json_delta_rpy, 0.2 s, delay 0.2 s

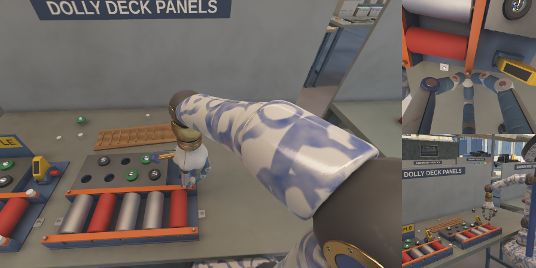R 334 158 944, -1 -1 -100, 94 -34 -1, 12, tips 0 -16 146, 11 6 146, -13 7 146. Base. Camera 23 147 1418, 73 -3 -69, -5 -100 0

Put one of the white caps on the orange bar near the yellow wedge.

{"arm": {"position": {"x": -0.2, "y": 0.2, "z": -8.5}, "rotation": {"roll": 0.5, "pitch": -0.5, "yaw": 0.0}, "grip": 0.00}}
